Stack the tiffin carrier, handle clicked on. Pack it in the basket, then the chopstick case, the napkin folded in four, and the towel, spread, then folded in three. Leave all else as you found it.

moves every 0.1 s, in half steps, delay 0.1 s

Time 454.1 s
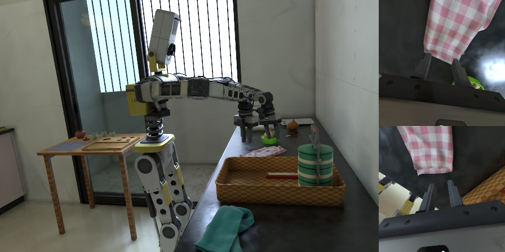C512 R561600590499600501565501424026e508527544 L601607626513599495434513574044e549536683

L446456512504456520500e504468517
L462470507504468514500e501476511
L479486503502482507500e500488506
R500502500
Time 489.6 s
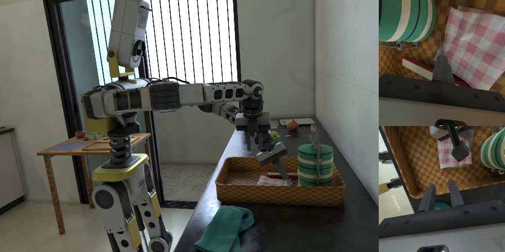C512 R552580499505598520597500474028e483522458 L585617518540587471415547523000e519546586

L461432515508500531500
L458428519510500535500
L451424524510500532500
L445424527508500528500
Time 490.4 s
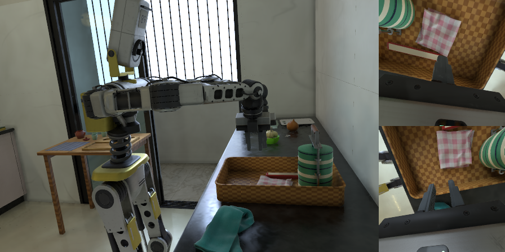C512 R552580499505598520597500474028e483522458 L565587527502598481404507526000e524528597

L480476512502500510500
L493492505
hold
hold
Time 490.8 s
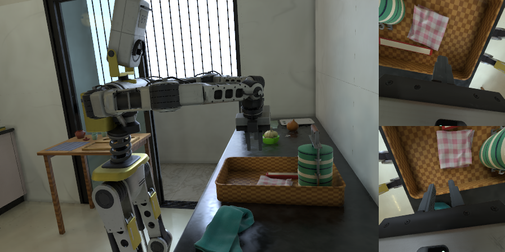C512 R552580499505598520597500474028e483522458 L560580530495598483403500526000e524525600

R488490495500514500532 L493490515500486500540
R475478489499530502500 L484478531500470500540
R459464481499546502500 L477464549500454500540e497470568
R447456476499558502500 L471456562502442501521
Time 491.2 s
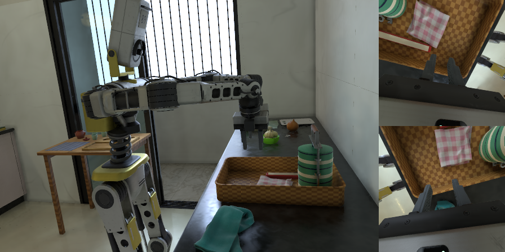C512 R549578497507598519593500464058e481521454 L559578534497598483401500515039e524524606

R441450474499566502500e448462450 L466450571502434501500
R438448474499568502500e445456456 L463448574500432500500
R437448473499568502500e446462462 L463448574500430500500
R437450470500568503500e446466468 L465450575502430501500
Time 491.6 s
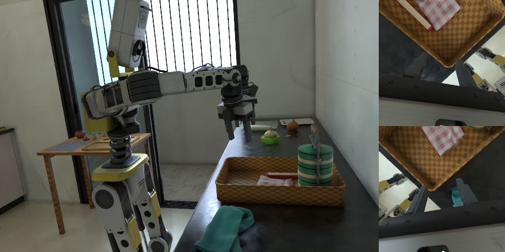C512 R537568492514598513566500425060e470513444 L552568548506598483405500469060e521516624

R441452471500566503500e450470473 L466452571502434501500
R445456475500560503500e456472481 L470456563502440501500
R457466482499546502500 L476466550500454503500
R472478487499532502500 L484476534499470502500
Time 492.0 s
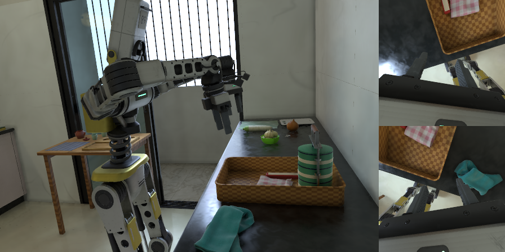C512 R524557486518598505523500403060e458506437 L545557563513598488431500427060e514510638

R487490491500516503500 L494488516500484500500
hold
R500500500 L500500500
hold
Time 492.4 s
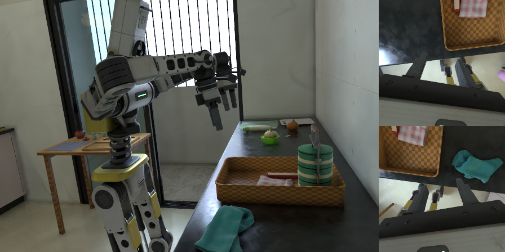C512 R520554484517598502509500400060e455504436 L542554568514598490443500418060e512509641

hold
hold
B497500497
B490500488
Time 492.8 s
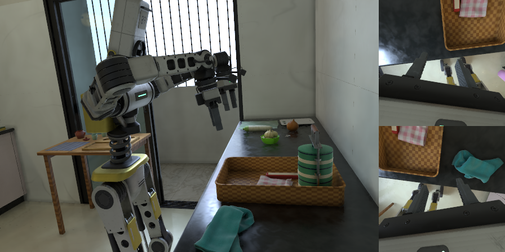C512 R520554484517599502509500400060e455504436 L542554568514599490443500418060e512509641

B479500475
R496498499 L496498499 B468501462
R494498498 L494498498 B459502451
B451503441
